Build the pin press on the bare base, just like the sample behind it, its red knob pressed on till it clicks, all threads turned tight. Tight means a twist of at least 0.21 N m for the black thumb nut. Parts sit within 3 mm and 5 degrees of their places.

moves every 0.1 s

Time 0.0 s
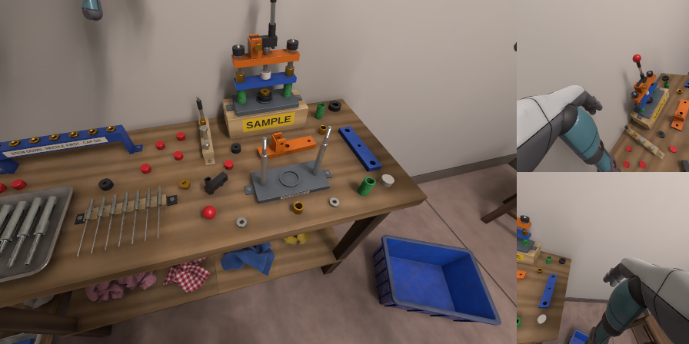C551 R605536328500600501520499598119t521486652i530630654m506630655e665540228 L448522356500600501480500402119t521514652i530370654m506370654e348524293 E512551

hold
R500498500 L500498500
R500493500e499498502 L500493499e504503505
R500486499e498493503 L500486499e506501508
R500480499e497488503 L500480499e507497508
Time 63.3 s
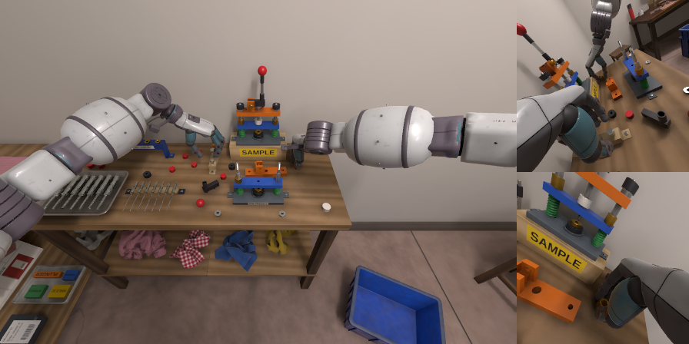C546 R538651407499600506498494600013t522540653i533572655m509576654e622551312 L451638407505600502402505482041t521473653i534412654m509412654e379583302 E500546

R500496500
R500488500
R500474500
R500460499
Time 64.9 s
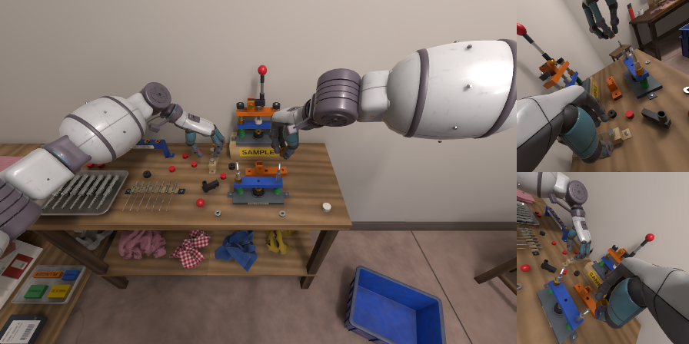C546 R518606373499600507452493588012t522541653i534570654m509575654e634526302 L451637407505600502402505482041t521473653i534412654m509412654e379582303 E500546

R494509493t500512497i498496499
R498508497t500509498i499497499m500495498
hold
hold
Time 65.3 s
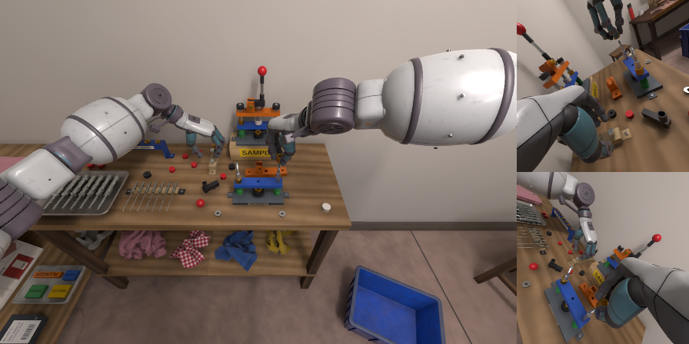C546 R515609370498600506449494586012t521540653i534571654m509576654e634527302 L451638408505600502402505482041t521473653i534412654m509412654e379583302 E500546

hold
R499503499501499500500
R498507499501499499500
R499511499501500499500
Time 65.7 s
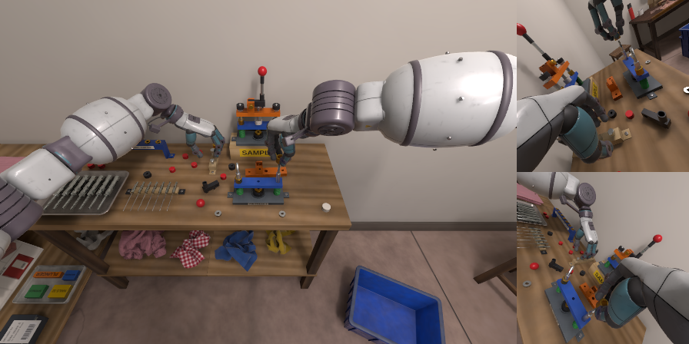C546 R515610370498600507449493586012t521540653i534571654m509576654e634528303 L451638408505600502402505482041t521473653i534412654m509412654e379583303 E500546

R499513500
R500520500
R500525500
R500525500
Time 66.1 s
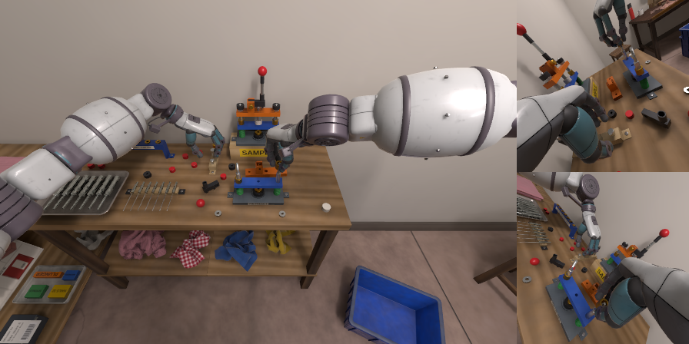C546 R515618369499600507449493586012t521540653i534571654m509576654e633533304 L451638408505600502402505482041t521473653i534412654m509412654e379583303 E500546

R500520500
R500522500e497511503
R500525500e496511504
R500525500e497513503
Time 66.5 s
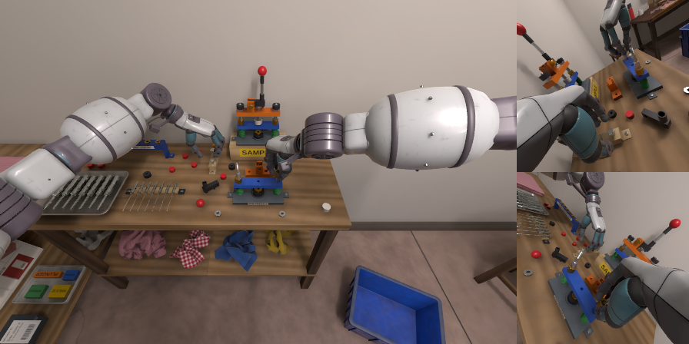C546 R515627369499600507449493586012t521540653i534571654m509576654e632537305 L451638408505600502402505482041t521473653i534412654m509412654e379582303 E500546

R500519500
R500511500
hold
hold
